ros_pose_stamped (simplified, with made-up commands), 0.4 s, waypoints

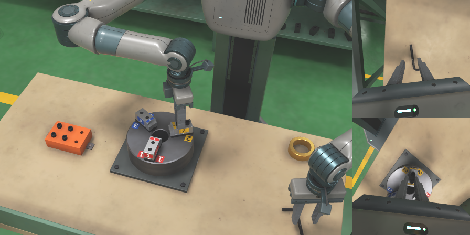R 514 -92 131, 0 1 -100, 86 50 1, 21. L 680 319 42, 0 0 -100, 32 -95 0, 44. Base. Camera 1361 168 1137, -64 -20 -75, -30 95 -1
right_pose: {position: {x: 0.5138, y: -0.0919, z: 0.1312}, orientation: {x: 0.499, y: 0.867, z: 0.003, w: 0.001}}
right_gripper: {position: 0.0215}
left_pose: {position: {x: 0.6803, y: 0.3190, z: 0.0424}, orientation: {x: 0.987, y: 0.160, z: -0.002, w: 0.000}}
left_gripper: {position: 0.0439}
base: {forward: 0.0000, left: 0.0000, turn_left: 0.000}

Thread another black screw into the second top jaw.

right_pose: {position: {x: 0.5211, y: -0.0823, z: 0.1316}, orientation: {x: 0.501, y: 0.865, z: 0.000, w: -0.002}}
right_gripper: {position: 0.0178}
left_pose: {position: {x: 0.6787, y: 0.3148, z: 0.0455}, orientation: {x: 0.987, y: 0.160, z: -0.001, w: -0.001}}
base: {forward: -0.0006, left: -0.0008, turn_left: -0.004}
